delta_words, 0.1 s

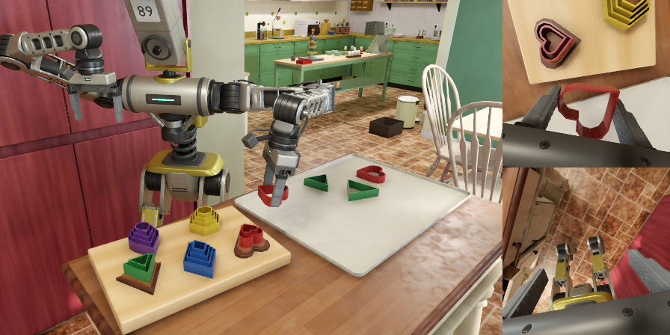R -419 295 1022, 0 100 0, -99 0 16, 110. L 51 419 810, -17 99 -3, -21 -1 98, 68. Base. Camera 546, 0 40 92, 100 -1 0

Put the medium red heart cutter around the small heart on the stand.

R right 0 L left 22 up 5 near 31 cw 10 close 3 B500500500
